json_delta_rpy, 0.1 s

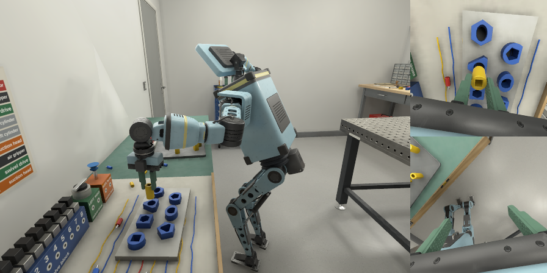R 307 -303 331, 0 0 -100, 0 -100 0, 110. L 145 775 112, 0 1 -100, -95 -31 -1, 27. Base. Camera -381 1263 528, 48 -81 -33, -87 -49 -4

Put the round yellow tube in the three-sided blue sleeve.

{"left": {"position": {"x": 0.0, "y": 0.0, "z": -4.9}, "rotation": {"roll": -0.5, "pitch": -0.1, "yaw": -0.5}, "grip": 0.17}}
